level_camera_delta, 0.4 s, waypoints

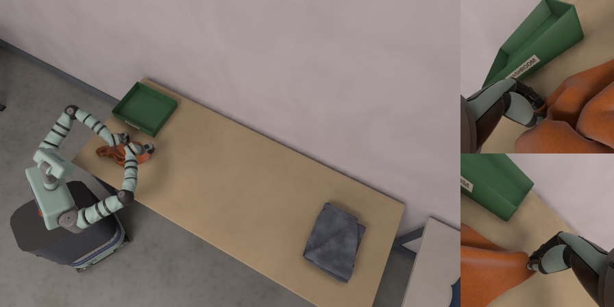R -477 1860 919, 0 100 0, 73 0 68, 0, tips 14 32 106, 18 44 106, 3 43 106. L -657 1928 1028, 0 100 -6, -12 -6 -99, 11, tips 12 -25 104, 18 -51 105, 3 -47 105. Base. Camera 2741, 2 90 44, 100 -2 0

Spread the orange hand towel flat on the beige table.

R500500500500500500500t502535481i498477488m501488493 L499503498500500500489t500493500i500508500m500508500 B500500500
